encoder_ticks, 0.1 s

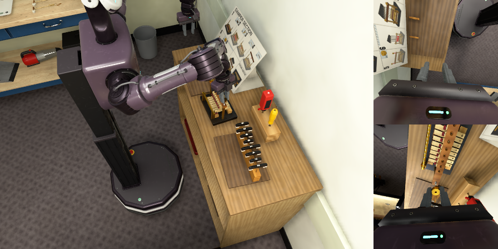R joints 116 11 -129 95 -65 15 -125, 501 -104 187, 8 -20 -98, 91 40 -1, 20. L joints 130 62 -130 109 -81 16 -135, 448 335 260, 0 0 -100, -100 -6 0, 33. Torso joints 841. Base. Camera 149 -869 1229, 11 54 -83, 96 -26 -4
3363,2170,576,3133,1310,2222,631,20,3529,2748,565,3284,1132,2225,517,33,841,0,0,2048

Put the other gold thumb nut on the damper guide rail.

3348,2168,572,3128,1321,2209,634,0,3529,2748,566,3286,1132,2225,519,33,842,0,0,2048
